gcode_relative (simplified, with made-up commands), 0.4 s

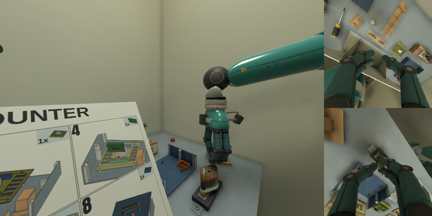R 450 -272 92, -4 1 -100, -98 22 4, 1, tips 0 -9 145, 12 10 146, -12 7 147. L 419 212 317, -1 0 -100, 86 -51 -1, 16, tips 0 17 146, 12 -16 147, -12 -16 146. Base. Camera 196 -27 276, 95 -29 -11, -29 -96 0

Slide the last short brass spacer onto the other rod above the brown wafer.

T1 G91 G1 X-0.1 Y-0.1 Z-8.5 A0.0 B0.0 C0.0 S0.0
